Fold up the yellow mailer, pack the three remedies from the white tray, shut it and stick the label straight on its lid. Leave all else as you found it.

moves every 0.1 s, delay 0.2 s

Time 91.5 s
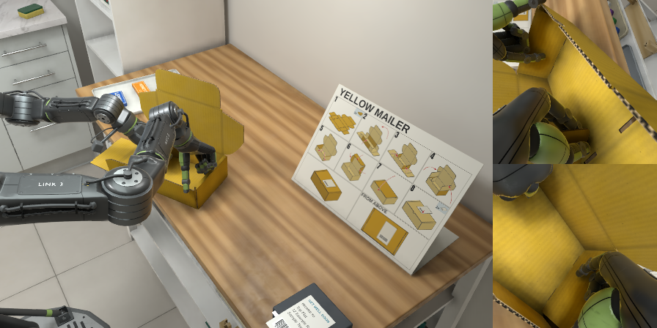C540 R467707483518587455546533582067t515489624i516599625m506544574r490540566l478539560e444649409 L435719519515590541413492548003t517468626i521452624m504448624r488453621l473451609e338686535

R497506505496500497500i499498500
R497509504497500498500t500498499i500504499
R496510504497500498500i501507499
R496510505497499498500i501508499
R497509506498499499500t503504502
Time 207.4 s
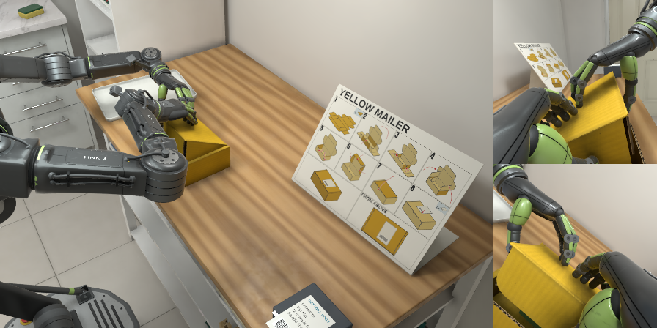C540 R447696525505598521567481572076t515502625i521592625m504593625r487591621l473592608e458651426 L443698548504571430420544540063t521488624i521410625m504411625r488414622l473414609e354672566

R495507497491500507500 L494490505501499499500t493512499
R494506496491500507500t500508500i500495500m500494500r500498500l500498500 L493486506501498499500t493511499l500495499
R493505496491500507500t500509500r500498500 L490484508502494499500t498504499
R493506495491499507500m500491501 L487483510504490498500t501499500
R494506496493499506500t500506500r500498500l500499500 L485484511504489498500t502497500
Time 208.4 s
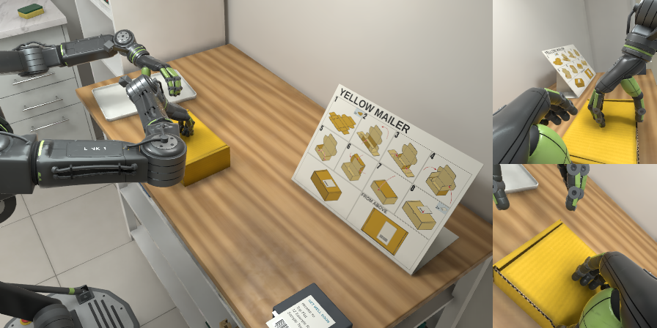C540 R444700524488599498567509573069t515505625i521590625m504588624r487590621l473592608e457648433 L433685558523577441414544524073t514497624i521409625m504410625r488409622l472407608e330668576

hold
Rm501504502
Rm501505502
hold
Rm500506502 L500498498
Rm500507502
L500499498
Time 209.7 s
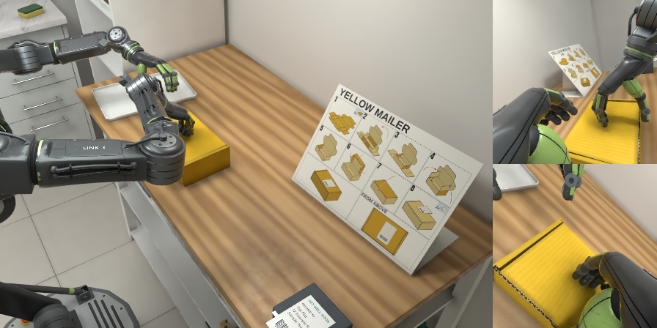C540 R444700524489599497567510573072t515503625i521590625m504589626r487591621l473591608e457647433 L432684558524578442413544523073t514497624i521409625m504410625r488409622l472407608e328667577

R504469476501501499500m500496498e507482477 L485472508503494502500
R508477462502501497500t500502500i500498500m500493498r500498500l500499500e507487464 L479481513505490503500
R511486452504502495500t500505500i500496500m500504499l500499500e505494452 L475491519508487503500
R514493447504502495500t501516500i500489500m500502500r500497500l500498501e502498443 L474500523509486504500
R515495447504502495500t500504500i500497500m500498500e497498442 L474502525508485505500
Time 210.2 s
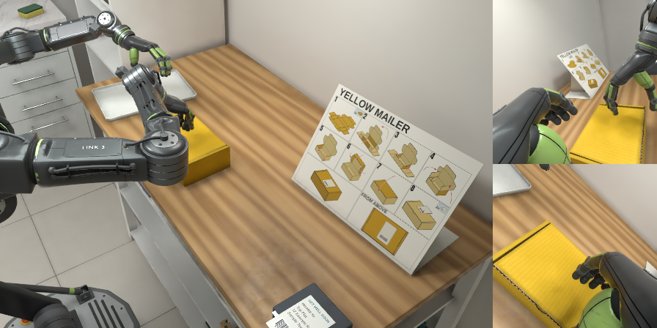C540 R447689511491600499569507572071t515504625i521589625m504591625r487590621l473591609e460641417 L425672564528582449410540515073t514497624i521409625m504410625r488409622l472407608e316657581

R516495447504502494500t500511499i500494500m500490499r500497500l500498501e492498439 L474502526508484505500
R515495447504502494500t499494500i500503500m500495500r500498500e486498438 L473501525509485505500
R515496446504502494500t500496500i500501500m500495500r500497500l500498500e479498437 L473502524509485505500
R515495446504502494500t500494500l500498500 L473501525509484504500
R515495447504502495500t500499500i500499500m500496500r500497500l500500499 L474502525509484505500
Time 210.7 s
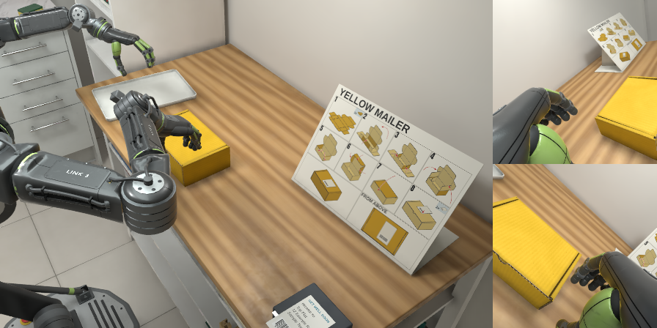C540 R456686483503600508572493570057t515513625i521583625m504587625r488587621l472589609e454640383 L411674578531591472405531494073t514497624i521409625m504410625r488409622l472407608e298646580

R515496447504502495500t500501500i500499500l500499500 L474503524509485505500
R515495447504503494500t500503500i500498500m500499500r500498500l500497500 L480501519507489504500
R515495447504503494500t500512499i500494500m500498500 L490500509504495502500
R515496447504502494500t500504500i500498500r500498500l500497500e445488456
R515496447504502494500t501514498i500492499m500494499r500498500e442491461 L500500500500500500500
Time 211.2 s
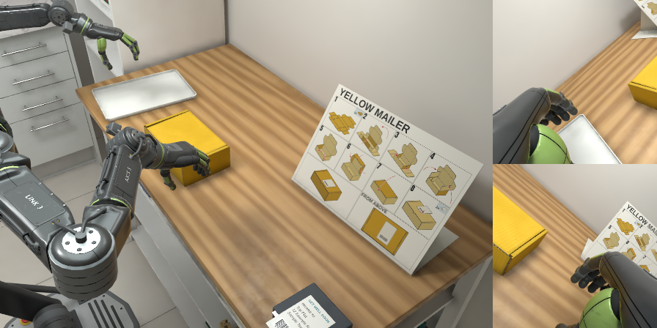C540 R464684455514598515573479565057t515511625i521583625m504584625r488583621l472585609e432635352 L399675591529596493407526474073t514497624i521409625m504410625r488409622l472407608e288639577

R514495447504502494500t500497500i500499500m500497500r500497500l500498500e442488470
R515494447504503494500e446486478
R515496447504503494500t499495501i500501501m500499501r500497500l500497500 L499499499
R515496447505502495500m500498500l500498500
R514496448505502495500t500503500i500498500m500499500r500497500l500497500
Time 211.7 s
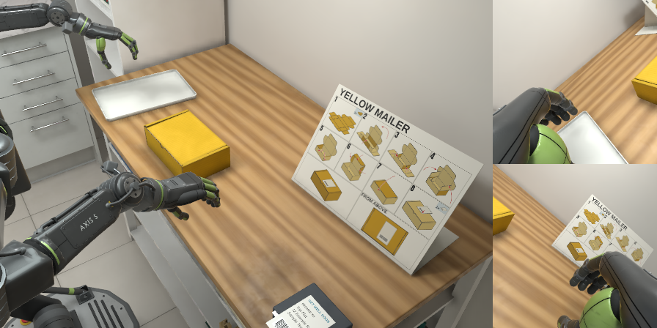C540 R473681427526594522572466560048t515516624i521578625m504579625r488580621l472582609e402628337 L399675591529596493407526474073t514497624i521409625m504410625r488409622l472407608e288640577

R515496448504502494500t501510499i500494499m500498499
R516495448504502493500t500503500i500497500m500499500r500497500l500498500
R516495448504503493500t500510498i500494499m500496499
R515495449504502494500t499500500i500499500m499500500r500498500l500498500
R515496449505502495500t500506499i500497499m500498500l500498500
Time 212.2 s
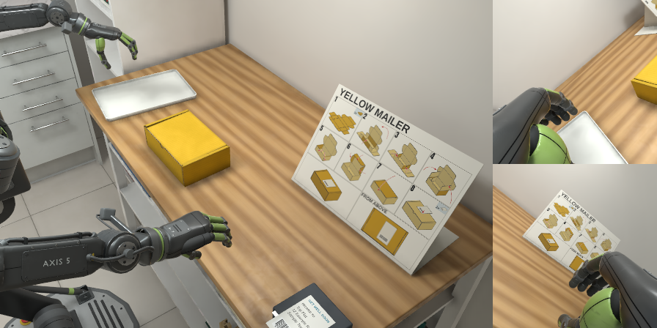C540 R482679399537589528570454554038t515522624i521574625m504577625r488576621l472578609e393607340 L398675591529596493407526474073t514497624i521409625m504410625r488409622l472407608e288640577

R515496448505502494500t500498501i500500501m500500501r500498500l500497500
R515496448504502494500t500504500i500497500m500498500r500498500
R511497460503502495500t500498500i500501500m500499500
R505498481t500496501m500497500
hold
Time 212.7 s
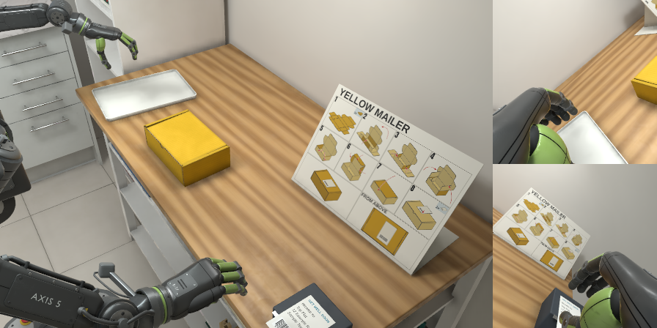C540 R490677371547582533567442547031t515526624i521570625m504575625r488573621l472575609e397605342 L399675591529596493407526474073t514497624i521409625m504410625r488409622l472407608e288640577

hold
Rt500499500
hold
hold
R499498500 L500500501
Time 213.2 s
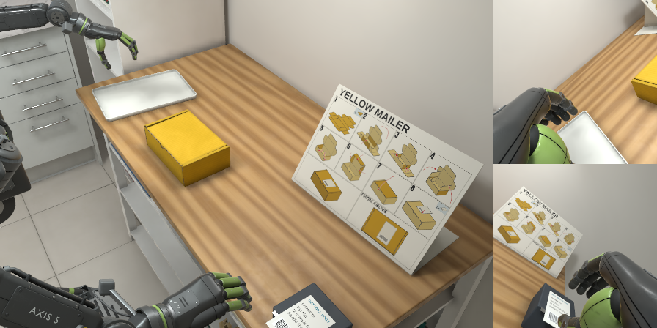C540 R491677369548581534566441546036t515521625i521572625m504572625r488573621l472575609e397605342 L399675591529596493407526474073t514497624i521409625m504410625r488409622l472407608e288640577

hold
hold
L499500501
hold
B500499500
B500492500
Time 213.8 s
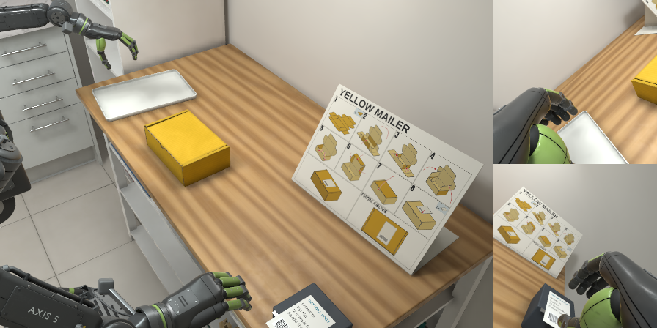C540 R491676369548581534566441546036t515521625i521572625m504572625r488573621l472575609e396605342 L399675591529596493407526474073t514497624i521409625m504410625r488409622l472407608e288640577

B499478500
B498466500
B498461499
B499464499
B499475499
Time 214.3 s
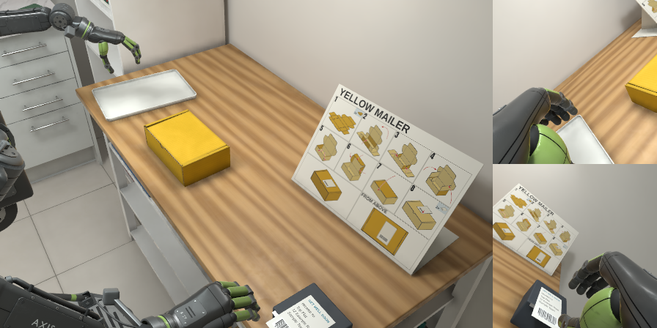C540 R497676358549581533566441546036t515521625i521572625m504572625r488573621l472575609e403605331 L405675581529596493407526474073t514497624i521409625m504410625r488409622l472407608e295640567

hold
hold
hold
hold
hold
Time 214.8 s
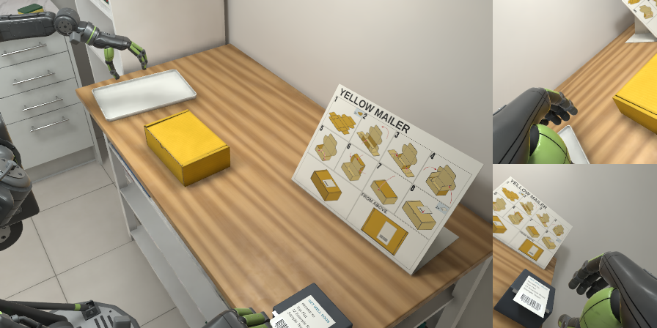C540 R500675354549581533566441546036t515521625i521572625m504572625r488573621l472575609e405604326 L408676577529595493407526474073t514497624i521409625m504410625r488409622l472407608e297640561

hold
hold
hold
hold
R498498502
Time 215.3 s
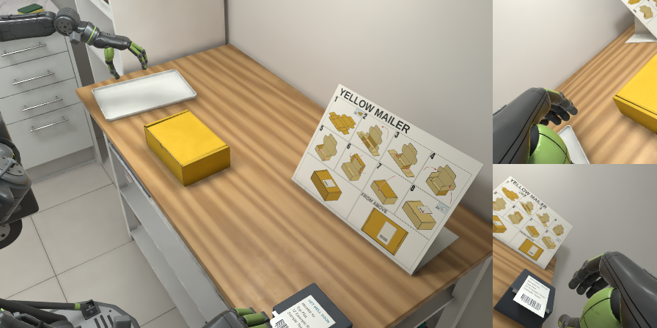C540 R501677352548581534566441546036t515521625i521572625m504572625r488573621l472575609e406605326 L409675575529596494407526475073t514497624i521409625m504410625r488409622l472407608e298640561

R500503503500500499500
R504517507502500497500
R507530512504501494500
R508534514505501493500
R507534515505500493500
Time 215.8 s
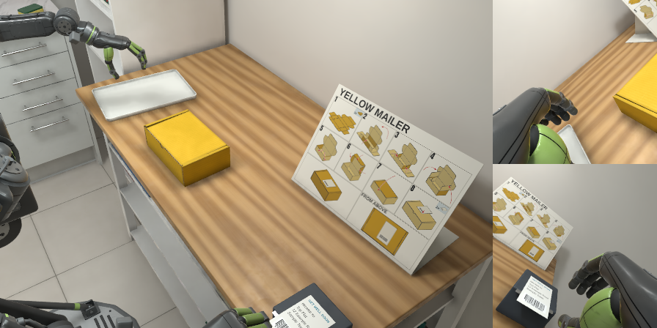C540 R502683355552577536564437544036t515521625i521572625m504572625r488573621l472575609e408612324 L408675575529596493407526475073t514497624i521409625m504410625r488409622l472407608e298640561

R507534515504500493500
R508532516504501494500
R511524515503501496500
R513516514501501497500
R514509512
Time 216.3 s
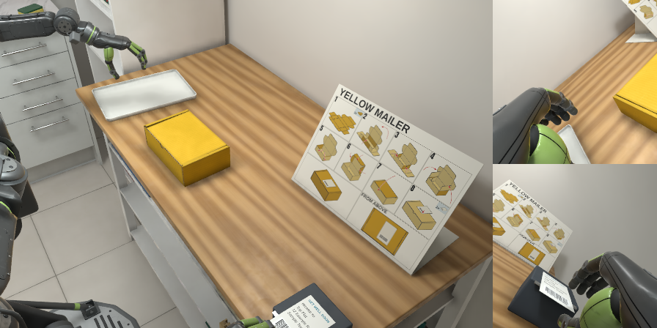C540 R507700364561568541556426538036t515521625i521572625m504572625r488573621l472575609e420628324 L409675575529596493407526475073t514497624i521409625m504410625r488409622l472407608e298640561

R514505511500500500500
R515503510
R513502509
R507500505
hold
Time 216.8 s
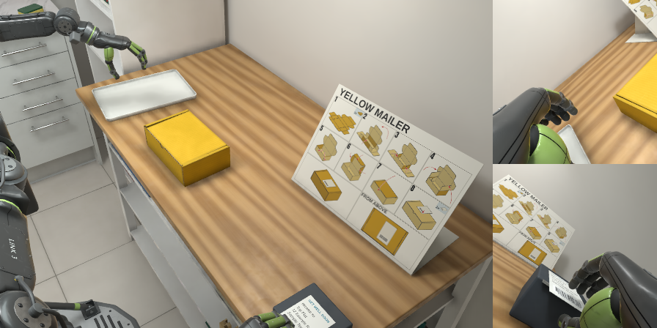C540 R515704370562567541556426537036t515521625i521572625m504572625r488573621l472575609e428633328 L409675575529596493407526475073t514497624i521409625m504410625r488409622l472407608e298640561

hold
Rt500506500i500497501m500495500r500495500l500495500
hold
Ri500496500m500495500r500495500l500495500
Rt500505500i500494500m500495500r500495500l500495500
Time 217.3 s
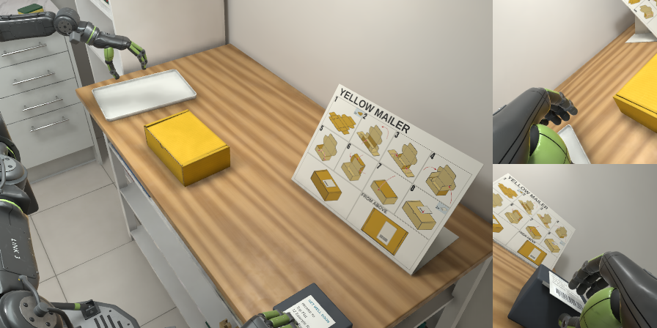C540 R516704370562567541556426537029t515525625i521570626m504569625r488569621l472571609e428633328 L409675575529596493407526475073t514497624i521409625m504410625r488409622l472407608e298640561

Rt500505500i500494500m500495500r500495500l500495500
Ri500495500m500495500r500495500l500495500
Rt500504500i500494500m500495500r500495500l500494500
Rt500505500i500494500m500495500r500495500l501494500
Rt500505500i500494500m500495500r500495500l501494500
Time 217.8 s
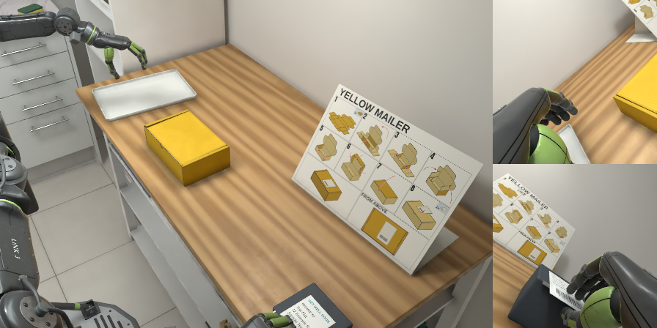C540 R516704370562567541556426537015t515531625i521562626m504561625r488562622l472564609e428633328 L409675575529596493407526475073t514497624i521409625m504410625r488409622l472407608e298640561

Rt500505500i500494500m500495500r500495500l500494500
Rt500505500i500494500m500495500r500495500l500495500
Rt500504500i500493500m500499500r500495500l500495500
Rt500506497i500496498m500498498r500494500l500496500
Rt501513495i500494497m500497498
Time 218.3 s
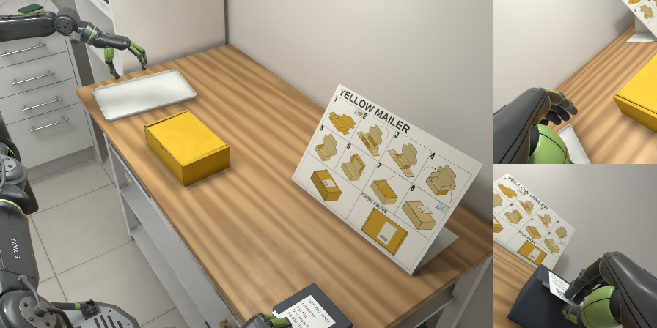C540 R516703370562567541556426537005t515536625i521555627m504556626r488554622l472555609e428633328 L409675575529596493407526475073t514497624i521409625m504410625r488409622l472407608e298640561

R500500501t502518492i499491495m500495497
Rt502516494m500496498r500497499
Rm500495498r501496498l500499500
Rr501495498
Ri500491497
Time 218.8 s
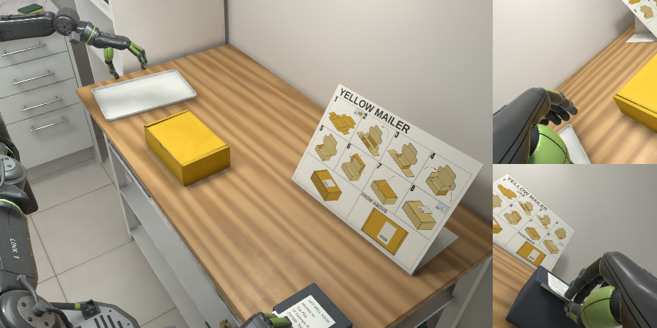C540 R516703370562566541555425537000t515540623i521554625m504555625r487552622l472552609e428633328 L408675575529596493407526475073t514497624i521409625m504410625r488409622l472407608e298640561

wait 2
R498495499 L515506490499506502500t501490500i500510500m500508500r500508500l500507501
R497488499 L530512480497511505500t501486500i500513500m500512500r500512500l500512501
R496483499 L537514475497514506500t500487500i500513500m500512500r500512500l500513501
R497479498 L535514476497514506500t500489500i500512500m500512500r500512500l500512500
R496473497t501511496 L534515476497513506500t500490500i500512500m500512500r500512500l500512500
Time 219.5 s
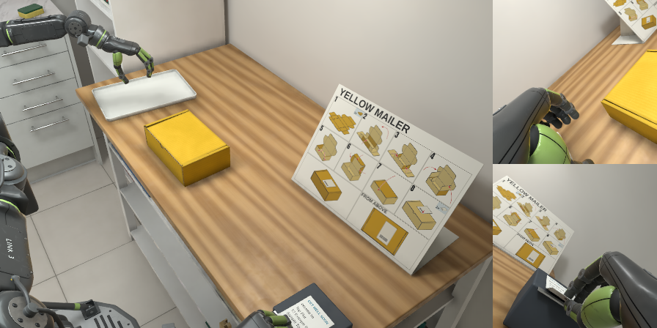C540 R515699370562567541556426538000t516542623i522553625m504553624r488549621l472551609e425630326 L419680568522597487403520487050t515485624i521421625m504420625r488420622l473419609e310648565

R494467497 L534514476497513505500t500491500i500511500m500512500r500512500l500511500
R494464497i499491496 L531513478498514505500t500491500i500504500m500505500r500505500l500505500
R494463498 L527512481499515505500t500498500i500503500m500504500r500504500l500503500
R494463501 L523511484500515504500t500498500
R495465506e480491496 L520511486501515503500t500499500m500501500
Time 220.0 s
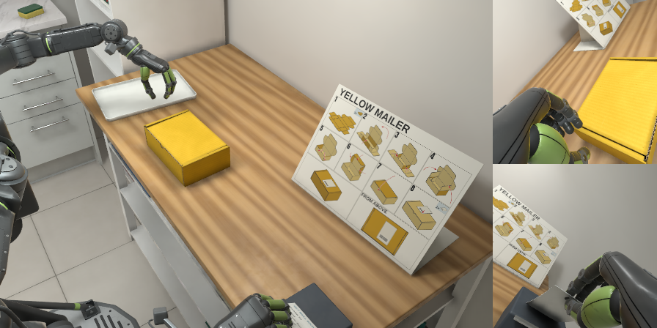C540 R513682368562567541556426538000t516542623i522553625m504554624r488548620l472551609e414623323 L436688556506597478401509512024t515473624i521433625m504433625r488433622l473432609e336656565

R496474523e489502497 L518510487501515503500t501489498i500506499m500503499
R497483540501500499500e496512497 L518509487501515503500t500497500i500502500m500501500
R498492548e504520498 L518509488502515503500t501489497i500506498m500503499
R498496549e510523500 L517509488502514503500t499504501i500497500m500499500
R498497550e519513504 L511505491501509502500i500497501
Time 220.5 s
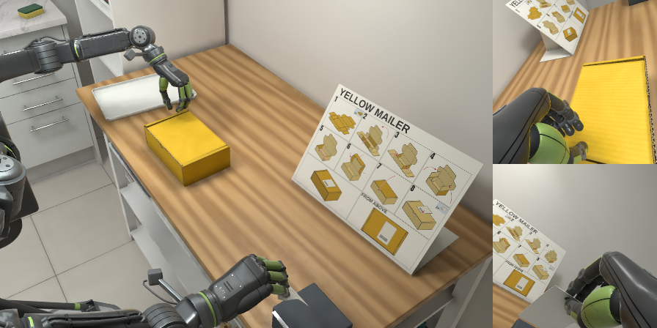C540 R512671383562567541556426537000t516542623i522553625m504554624r488548620l472551609e409626321 L447694549494598480408502540014t516467623i521438625m504437625r488435622l473433609e355658561

R498497548e528499509 Lm500498501
R497497548 Lt500503501
R497498551m501496498r500501500
R495498553
R491499552 L499499500500500500500
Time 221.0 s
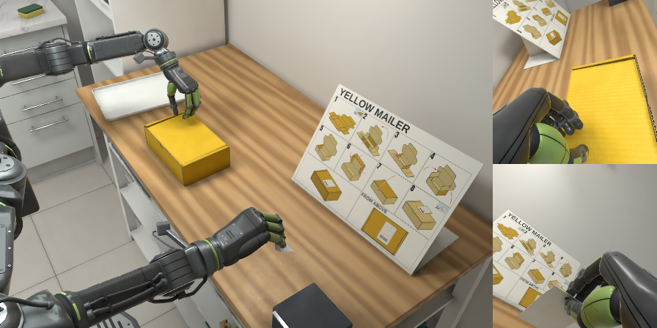C540 R511670410562567542555425537000t516542623i522553625m504554624r488548620l472551609e424628326 L449695547490598482412500547021t515471624i521435626m504435625r488435622l473433609e361658559

R485500550
R479500549
R476499548
R475500548
R476500548t501509497i498491496
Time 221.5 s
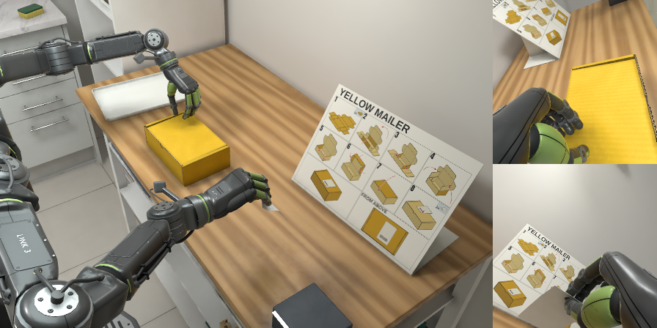C540 R503670437562567542555425537000t516542623i522553625m505554624r488549620l472551609e440637336 L450695546490598482412500547021t515471625i521435626m504435625r488435622l473433609e361658559

R476500549e534523539
R480500540e529514536
R486499525e520502526
R491499514e513496518
R493498511500500500500e512491516
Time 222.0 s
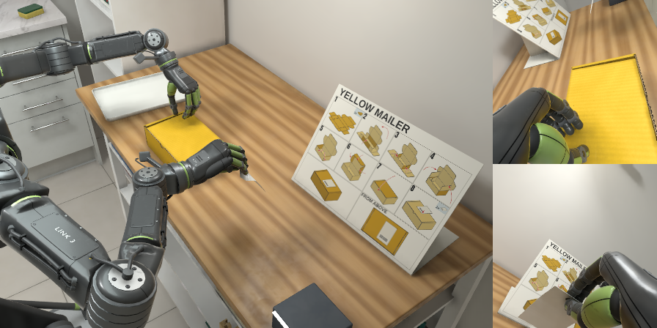C540 R493671459562567542555426537000t515542623i520552625m505553624r488549620l472551609e455646353 L450696547490598482412500547021t515471625i521435626m504435625r488435622l473433609e361658559

R493499510e511490517
R494500511e510494516
R493500513e508505515 L500499500
R491500514500499500500e502525511
R491499513e494545508
